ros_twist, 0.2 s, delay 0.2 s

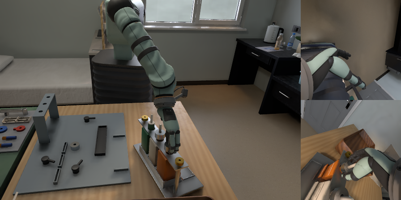R 273 -789 1041, 0 -1 -100, 29 -96 1, 38, tips 13 14 104, 20 65 105, 5 64 105. L 145 239 812, 82 -57 -10, -7 -27 96, 81, tips 13 10 103, 18 -89 104, 3 -90 105. Base. Camera 246 -1308 1469, -7 88 -47, 99 10 4

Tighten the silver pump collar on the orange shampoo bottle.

right_twist: {linear: {x: 0.003, y: 0.000, z: -0.008}, angular: {x: 0.00, y: 0.00, z: 0.00}}
right_gripper: {position: 0.038}
right_thumb: {thumb_x: 0.000, thumb_y: 0.000, thumb_z: 0.000}
right_index: {index_x: 0.000, index_y: 0.000, index_z: 0.000}
right_middle: {middle_x: 0.000, middle_y: 0.000, middle_z: 0.000}
left_twist: {linear: {x: 0.000, y: 0.000, z: 0.000}, angular: {x: 0.00, y: 0.00, z: 0.00}}
left_gripper: {position: 0.081}
left_thumb: {thumb_x: 0.000, thumb_y: 0.000, thumb_z: 0.000}
left_index: {index_x: 0.000, index_y: 0.000, index_z: 0.000}
left_middle: {middle_x: 0.000, middle_y: 0.000, middle_z: 0.000}
cmd_vel: {linear: {x: 0.000, y: 0.000}, angular: {z: 0.00}}
